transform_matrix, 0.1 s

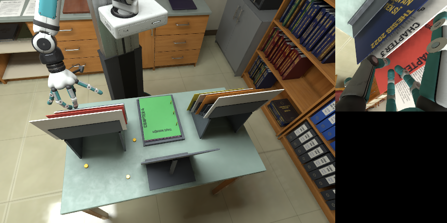R 406 -429 325, 42 -6 -91, 82 -41 40, 18, tips 0 -17 146, 113 -36 129, 10 14 147, -10 14 147, -107 -34 135. Base. Camera 990 -401 978, -43 37 -82, 56 83 8
matrix: 0.394 0.818 0.419 0.406 0.911 -0.408 -0.059 -0.429 0.123 0.404 -0.906 0.325; gripper: 0.018; thumb: 0.000 -0.017 0.146; index: 0.113 -0.036 0.129; middle: 0.010 0.014 0.147; ring: -0.010 0.014 0.147; little: -0.107 -0.034 0.135
base: 0.000 0.000 0.000

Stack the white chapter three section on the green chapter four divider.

matrix: 0.394 0.818 0.418 0.402 0.911 -0.408 -0.060 -0.427 0.122 0.405 -0.906 0.299; index: 0.113 -0.037 0.129; ring: -0.010 0.013 0.147; little: -0.111 -0.036 0.130
